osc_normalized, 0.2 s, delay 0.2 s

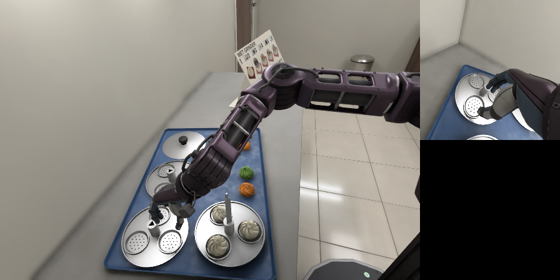R 644 -30 96, 11 19 -98, 93 -37 4, 40, tips 13 13 104, 20 66 105, 5 66 105, -8 34 56, -18 33 50. Base. Camera 486 258 555, 10 -79 -61, -99 -6 -9

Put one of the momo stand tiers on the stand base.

[0.119, -0.053, -0.052, 0.073, -0.045, -0.112, 0.01, 0.000, 0.000, 0.000, 0.000, 0.000, 0.000, 0.000, 0.000, 0.000, 0.000, 0.000, 0.000, 0.000, 0.000, 0.000, 0.000, 0.000, 0.000]
